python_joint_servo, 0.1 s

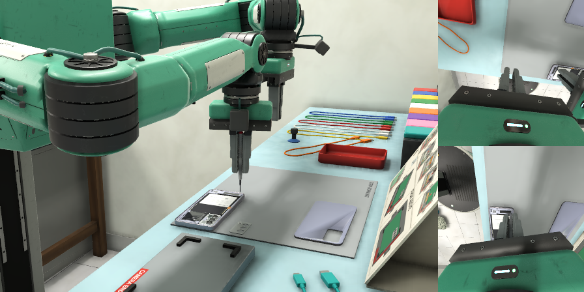R joints 83 16 -84 103 -96 96 161, 506 28 64, 0 0 -100, 96 27 0, 8. L joints 101 47 -94 114 98 -91 66, 521 199 131, -1 0 -100, -1 -100 0, 8. Torso joints 525. Base. Camera 807 -786 337, -38 89 -26, 92 39 0
right.servo_j([1.452, 0.275, -1.459, 1.792, -1.670, 1.667, 2.806])
right.gripper.move(0.008)
left.servo_j([1.763, 0.821, -1.644, 1.988, 1.718, -1.583, 1.151])
left.gripper.move(0.008)
torso.move(0.525)
base.move(0.000, 0.000, 0.000)

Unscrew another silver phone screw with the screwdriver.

right.servo_j([1.435, 0.279, -1.472, 1.791, -1.688, 1.653, 2.802])
right.gripper.move(0.000)
left.servo_j([1.762, 0.820, -1.645, 1.986, 1.718, -1.583, 1.150])
left.gripper.move(0.009)
